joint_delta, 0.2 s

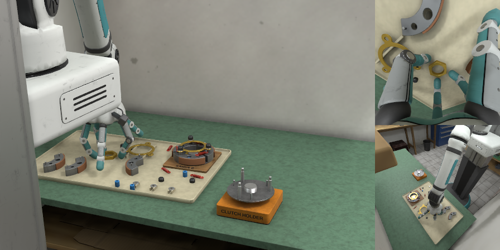R joints -28 73 76 0 32 -72, 585 282 19, 0 0 -100, -17 98 0, 53, tips 0 -35 147, 110 -36 132, 20 28 146, -21 28 146, -112 -36 130. Torso joints 858. Base. Camera -559 -677 667, 79 49 -37, 52 -85 -2

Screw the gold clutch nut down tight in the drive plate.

R500502499502500498486t500509500i503499497m495493500r505493500l499500499
